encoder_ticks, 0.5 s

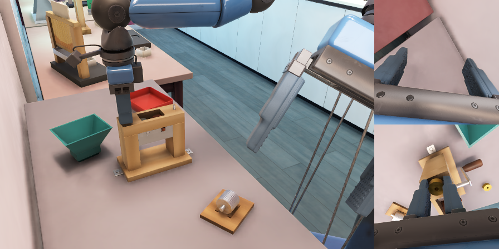R joints -11 33 61 0 -94 -168, 619 -111 154, 0 0 -100, -2 -100 0, 24. L joints 17 -2 135 0 -98 -137, 473 339 321, 56 18 -81, 75 -53 40, 94. Torso joints 830. Base. Camera 631 536 504, -20 -84 -51, -97 24 -1
1923,2427,2740,2048,975,140,24,2247,2026,3588,2048,938,489,94,830,0,0,2048

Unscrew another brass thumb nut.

1924,2426,2742,2048,974,206,39,2247,2026,3588,2048,938,489,94,830,0,0,2048
